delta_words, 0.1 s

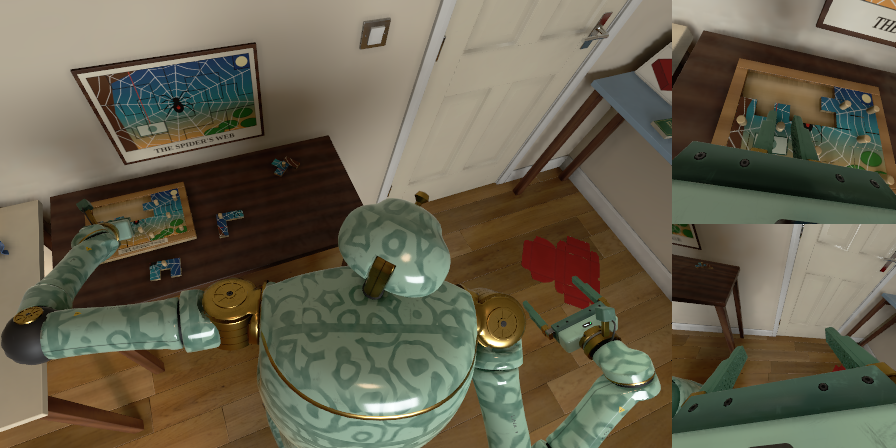R 563 785 316, -18 43 88, 84 -40 37, 110. L -524 982 562, -23 69 68, 95 0 31, 21. Base. Camera 1035, 8 85 52, 100 -9 0

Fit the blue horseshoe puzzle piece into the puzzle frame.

R right 0 L right 21 up 28 near 15 tipaway 0 B500500500
